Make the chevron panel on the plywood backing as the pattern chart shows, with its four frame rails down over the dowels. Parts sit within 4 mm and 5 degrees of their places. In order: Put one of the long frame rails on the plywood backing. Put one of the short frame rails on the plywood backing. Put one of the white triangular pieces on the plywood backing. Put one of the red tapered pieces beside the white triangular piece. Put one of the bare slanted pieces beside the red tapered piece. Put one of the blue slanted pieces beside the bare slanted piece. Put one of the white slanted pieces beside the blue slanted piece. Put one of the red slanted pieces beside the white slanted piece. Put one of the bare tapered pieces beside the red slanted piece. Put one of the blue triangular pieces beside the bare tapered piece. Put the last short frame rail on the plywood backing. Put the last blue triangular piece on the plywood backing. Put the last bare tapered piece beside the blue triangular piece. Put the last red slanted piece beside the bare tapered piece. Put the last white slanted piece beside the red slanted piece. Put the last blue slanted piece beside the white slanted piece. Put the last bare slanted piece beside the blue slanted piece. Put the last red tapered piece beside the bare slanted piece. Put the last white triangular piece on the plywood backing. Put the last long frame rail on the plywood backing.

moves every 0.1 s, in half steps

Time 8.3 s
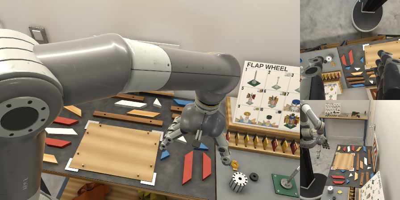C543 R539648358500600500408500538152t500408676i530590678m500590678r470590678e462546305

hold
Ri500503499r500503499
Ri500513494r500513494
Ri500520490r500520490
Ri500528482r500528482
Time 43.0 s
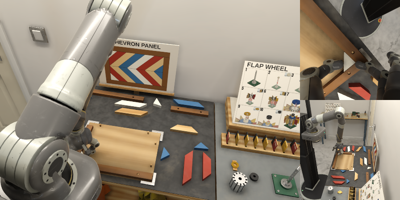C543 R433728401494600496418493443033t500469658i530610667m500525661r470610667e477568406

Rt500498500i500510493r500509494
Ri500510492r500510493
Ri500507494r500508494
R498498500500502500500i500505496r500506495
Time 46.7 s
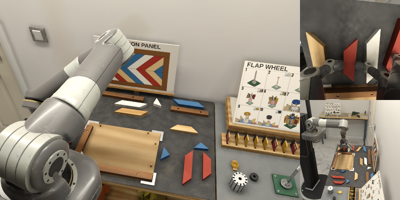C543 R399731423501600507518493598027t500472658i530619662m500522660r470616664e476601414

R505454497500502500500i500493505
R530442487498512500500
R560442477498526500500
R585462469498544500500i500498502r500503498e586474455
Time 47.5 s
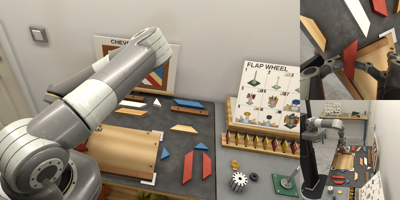C543 R429717412502600503568497573027t500472658i530611668m500522660r470617664e506590396

R577510469498538500500e566510437
R549514481498522500500
R527518490498512500500
R511516496
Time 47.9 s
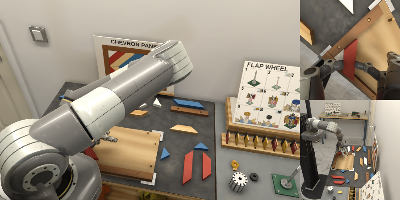C543 R440720407501600501581498558027t500472658i530611668m500522660r470617664e517593385

R504510499
R500504500
hold
hold
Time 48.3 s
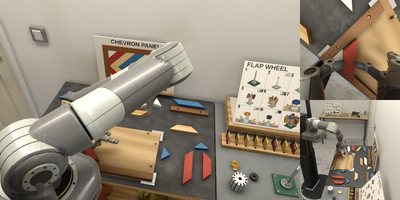C543 R441722407502600501582498557027t500472658i530611668m500522660r470617664e517594386

R498510500
R500520502502498498500
R500520500
R498516500
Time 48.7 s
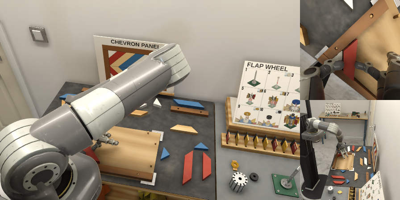C543 R441725407503600501581497558027t500472658i530611668m500522660r470617664e516596387

R498512498
R498510498
R498506498
R497502497
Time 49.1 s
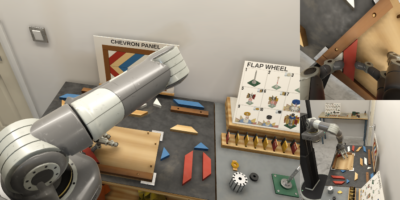C543 R441727407503600502581497558027t500472658i530611668m500522660r470617664e515598388

hold
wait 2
Rt500501500m500498500
Rt500500501m500499500
R500498500t500498500m500502500
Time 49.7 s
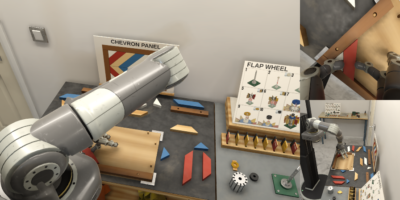C543 R440727406503600502581497558027t500472658i530611668m500522661r470617664e515598388

Rt500497500m500503500
Rt500495500i500502499m500507500r500501499
Ri500507494m500507500r500504496
Ri500510492r500506495
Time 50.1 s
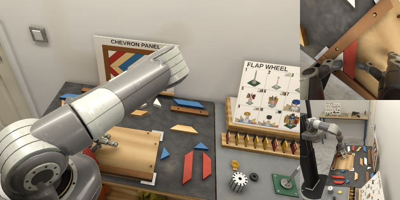C543 R440727406503600502581497558034t500469658i530613667m500527660r470617664e515598388

Ri500509493r500506495
Ri500510491r500504496
Rr500502498
R503488505i500504496r500502498
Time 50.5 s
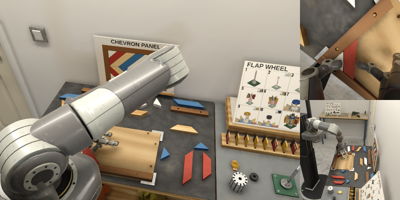C543 R440727406503600502581497558040t500467658i530623659m500530660r470621660e515598388

R511464512500498502500r500503497
R530456534500490500500r500505496
R559466565500482500500
R578482588500474500500r500504496e513460473
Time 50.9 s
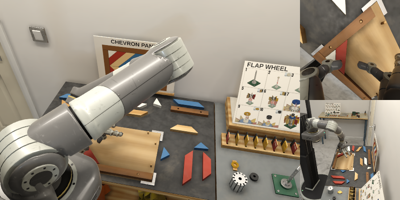C543 R448720414502600502577497564040t500467658i530624657m500530660r470624658e517588384

R584492596502468500500r500501499e506476482
R586498596502466498500e506486489
R586498594502464498500e501494496
R584500596502462500500e502504500
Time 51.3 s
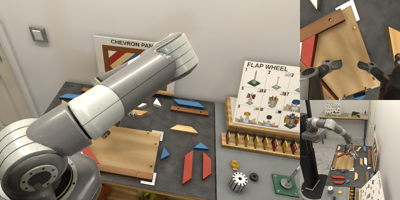C543 R467719436502600503557496582040t500467658i530624657m500530660r470625657e518585381

R584500596504462499500e501514504
R586500594503462497500e500522508
R586500594503464497500e498526511
R581508591504470499500e496538517
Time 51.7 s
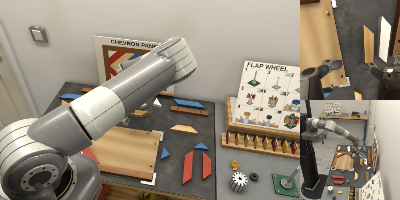C543 R486719458501600505531494595040t500467658i530624657m500530660r470625657e518589383

R575520582502476500500e492550522
R557530564502482500500e489548523
R533536538503490497500e493542514
R514532515503496497500
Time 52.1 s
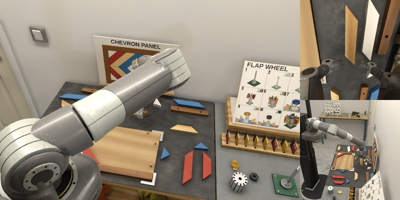C543 R499725472500600506518494598040t500467658i530624657m500530660r470625657e516600387

R503520503
R500510500
hold
hold
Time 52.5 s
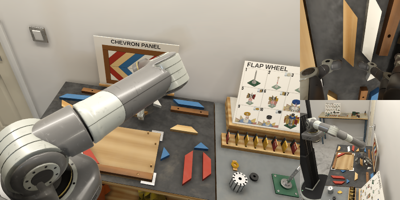C543 R499728472501600507517493598040t500467658i530624657m500530660r470625657e516603388

hold
R490480500
R472462504
R443472510
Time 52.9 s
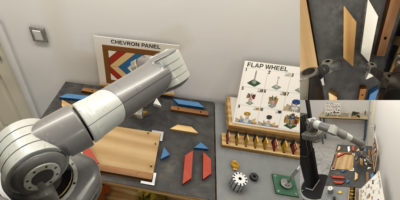C543 R497725473501600507517493598040t500467658i530624657m500530660r470625657e515599388

R421498511498498500500
R437518510
R468528505e485522517
R490522500e495520507
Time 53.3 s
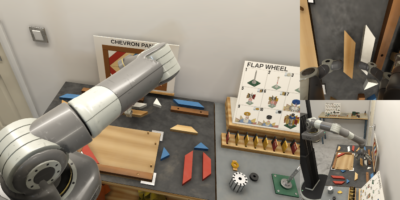C543 R483726475501600506517494598040t500467658i530624657m500530660r470625657e510600394

R498512500e498510502
Re502508500
hold
hold
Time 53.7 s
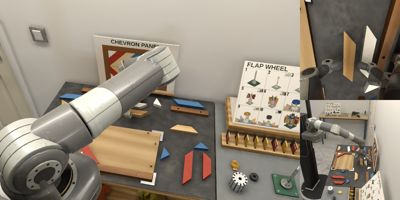C543 R483728475501600506517494598040t500467658i530624657m500530660r470625657e510602394

hold
R500514498500502500500t500505500m500495500
R500524498t500506500
R500518498m500495500
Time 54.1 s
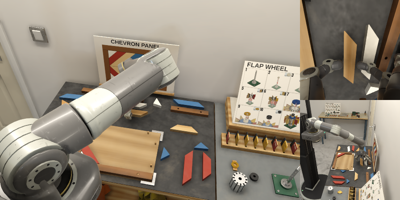C543 R483730474501600506517494598034t500470658i530624657m500527660r470625657e510604394

Rt500504500m500495500
Rt500498500m500495500
Rm500495500
Rt500499499i500499501m500498499r500499501
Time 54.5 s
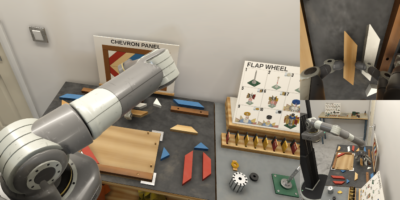C543 R483731474501600506517493598028t500472659i530624657m500523661r470625657e510604394

Rt500501498i500495504m500499498r500495504
R500500500t500504499i500494505m500498499r500493506
Ri500493506r500493506
R500496500i500494505r500493506
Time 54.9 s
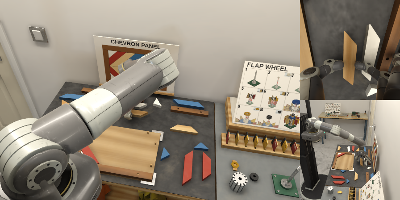C543 R483731474501600506518494598027t500472658i530619661m500522660r470619662e510604394

R500476500i500494505m500497499r500495504
R497452497500502500500i500494505m500496498r500498501
R485436468500508500500i500495503r500501499
R470436439498516500500i500497502r500500499e520436469
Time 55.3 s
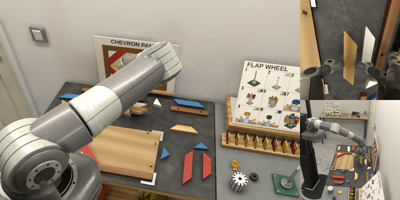C543 R483724473501600507519493598027t500473658i530613666m500523660r470614666e511596392

R459460415498526500500i500499500r500497502e520446467
R451486398496532501500i500499500r500496503e516456470
R446498393496538501500e513466475
R446500393496542501500e510474479
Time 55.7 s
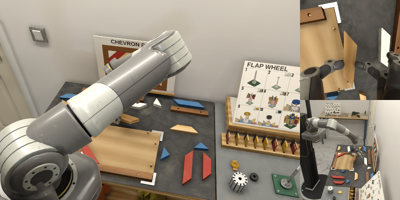C543 R471716451503600505543494590027t500473658i530610668m500522660r470612667e515585385

R448500392496542501500e512480479
R448500392497542503500e510488481
R446502393497540503500e513496483
R449504396497538503500e512506487
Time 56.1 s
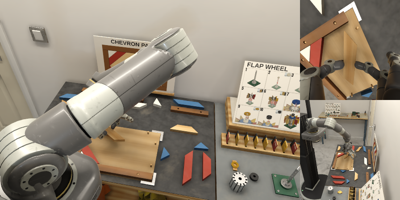C543 R460716426503600503570496572027t500473658i530610668m500522660r470611668e518582381

R456508407496530501500e511514494
R463514424498522500500e510520498
R475520450498514500500e503522505
R486522472
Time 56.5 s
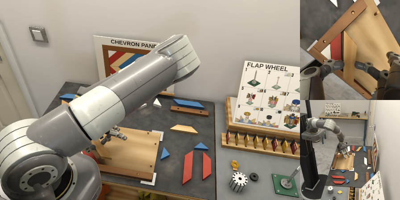C543 R452719410503600502581497558027t500473658i530610668m500522660r470611668e519586380

R496516489498502500500
R500510498
hold
hold
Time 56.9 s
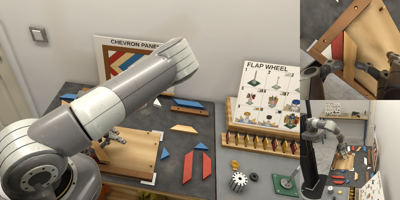C543 R451722408503600501582497557027t500473658i530610668m500522660r470611668e519588381

R500500500
hold
R500502500
R500508500500498502500
R500516498
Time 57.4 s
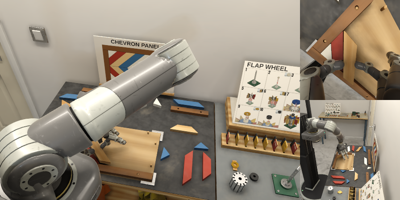C543 R451723408502600501582498557027t500473658i530610668m500522660r470611668e519589381

R500518500
R500516500
R498512498
R498510498
